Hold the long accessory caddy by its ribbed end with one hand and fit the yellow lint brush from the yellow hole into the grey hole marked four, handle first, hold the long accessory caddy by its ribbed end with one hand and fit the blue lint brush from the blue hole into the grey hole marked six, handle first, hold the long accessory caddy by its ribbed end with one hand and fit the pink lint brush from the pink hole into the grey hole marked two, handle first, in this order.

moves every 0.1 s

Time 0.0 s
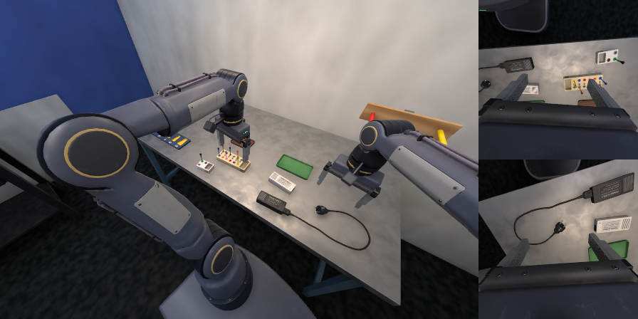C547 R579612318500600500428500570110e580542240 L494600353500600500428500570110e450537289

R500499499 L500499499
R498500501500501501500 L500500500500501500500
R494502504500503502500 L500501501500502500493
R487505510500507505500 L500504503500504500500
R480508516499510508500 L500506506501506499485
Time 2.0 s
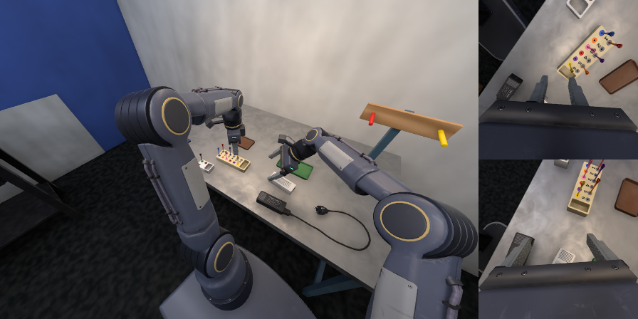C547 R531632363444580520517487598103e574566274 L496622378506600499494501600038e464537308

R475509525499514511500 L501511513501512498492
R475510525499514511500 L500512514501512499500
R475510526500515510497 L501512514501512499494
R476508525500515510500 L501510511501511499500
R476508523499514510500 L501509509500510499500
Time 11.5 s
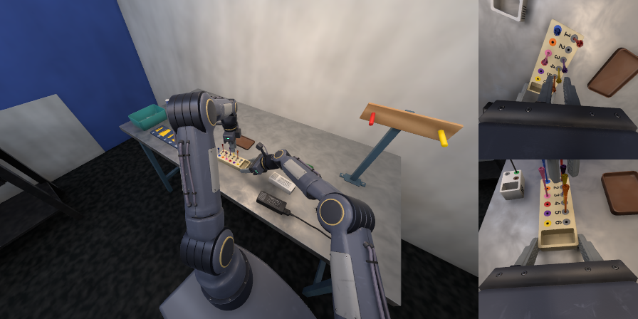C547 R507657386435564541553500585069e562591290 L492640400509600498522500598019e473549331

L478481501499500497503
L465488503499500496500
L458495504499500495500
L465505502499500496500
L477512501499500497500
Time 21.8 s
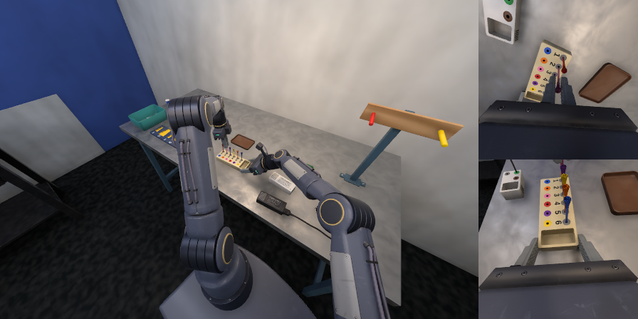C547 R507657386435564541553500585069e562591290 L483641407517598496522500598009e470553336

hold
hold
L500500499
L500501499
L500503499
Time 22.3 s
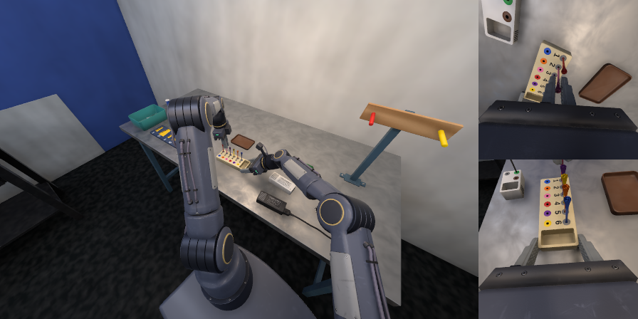C547 R507657386435564541553500585069e562591290 L483642407517598496522500598009e470554336

L500503498
L500504498
L500504499
L500504499
L500504498
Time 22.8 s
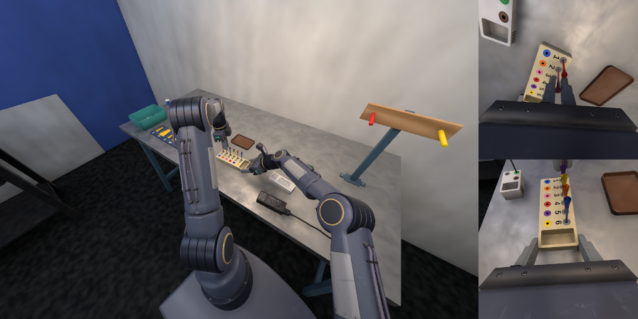C547 R507657386435564541553500585069e562591290 L483645407517598496522500598009e470554337

L500505498
L500504499
L500504499
L500504499
L500503498
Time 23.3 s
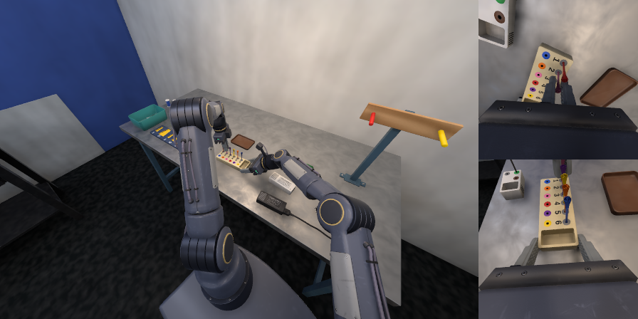C547 R507657386435564541553500585069e562591290 L483648407517598496522500598009e470555338

hold
hold
R500499499500500500516 L500499499500500500510
hold
hold
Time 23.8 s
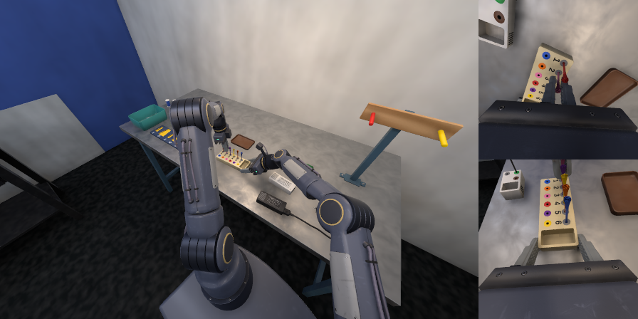C547 R507657386435564541553500585069e562592290 L483648407517598496522500598009e470555338

hold
hold
R500499498
R502496497 L500496498
R505491496 L500491498
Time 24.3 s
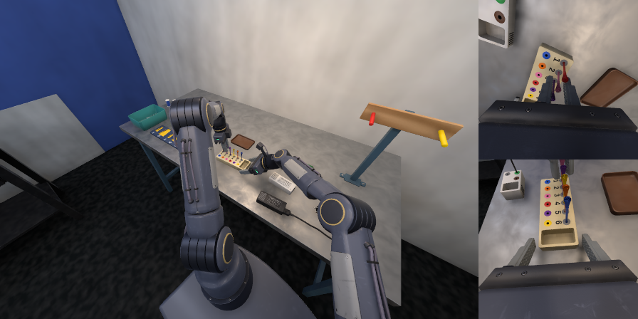C547 R508656386435564541553500585085e562591290 L483647406517598496522500598019e470555338

R508485493500500500504 L500484499
R512479490 L500479499
R518474487 L499475496500500500504
R524472483 L498471492
R527470481e524475482 L497468486500500500517
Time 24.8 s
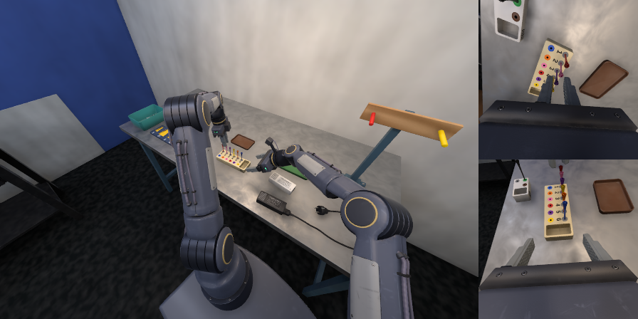C547 R517644379435564541554500584089e569580284 L482634405517598496522500598022e469551333

R528470481 L494466479
R523476483500500500500 L493471478500500500510
R515484488 L494480483
R508491494 L497489490
hold
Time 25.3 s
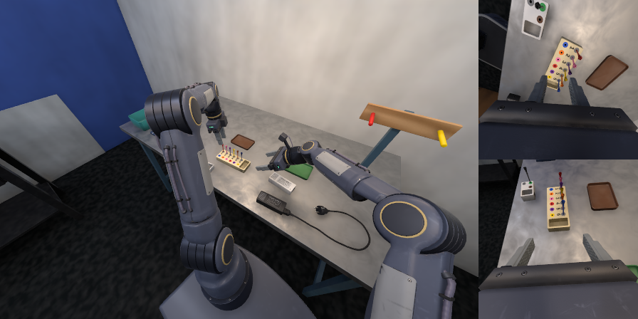C547 R526634374435564542554500584089e578571277 L480624397517598496522500598040e466545324

hold
hold
hold
hold
R500499498
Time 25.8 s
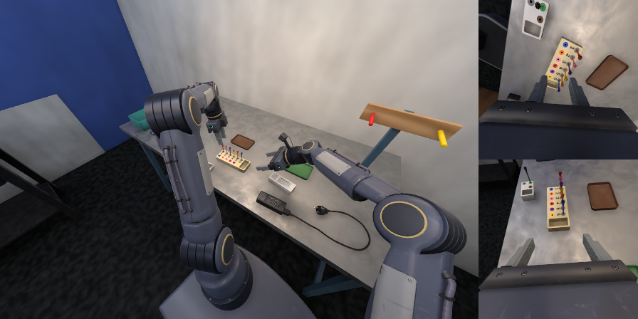C547 R526635374435564541554500584089e578571276 L480624397517598496522500598040e466545323

hold
hold
hold
hold
hold
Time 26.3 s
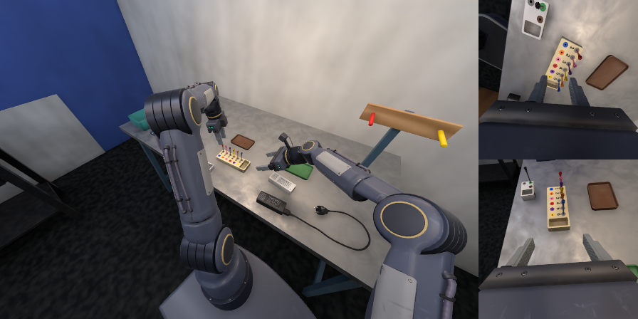C547 R526635374435564541554500584089e578571276 L480624397517598496522500598040e466545323

done
